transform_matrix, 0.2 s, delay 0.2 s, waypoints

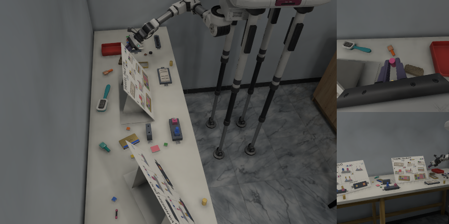R 838 -76 124, 76 27 -59, 34 -94 0, 16. Base. Camera 706 1529 1271, -7 -67 -74, -100 9 1
matrix: 0.553 0.337 0.762 0.838 0.200 -0.941 0.271 -0.076 0.809 0.002 -0.588 0.124; gripper: 0.016
base: 0.000 0.000 0.000

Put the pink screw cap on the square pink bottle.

matrix: 0.519 0.471 0.713 0.779 0.274 -0.882 0.384 -0.044 0.810 -0.004 -0.586 0.145; gripper: 0.000
